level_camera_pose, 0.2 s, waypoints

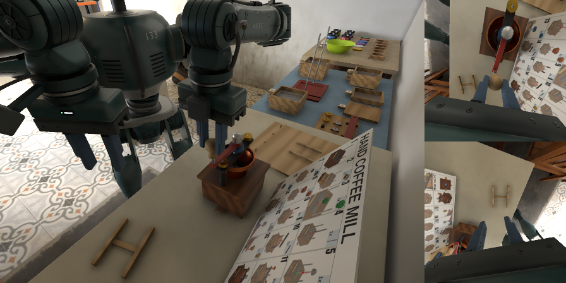R -182 239 255, -1 100 0, -100 -1 9, 40. L -4 262 327, 0 100 0, 82 0 -58, 28. Base. Camera 512, -1 62 79, 100 2 0
R455560314499600500400499509040 L499566332500600500582500442028 B500500500

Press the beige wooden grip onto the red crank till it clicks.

L499566333500600500582500443000
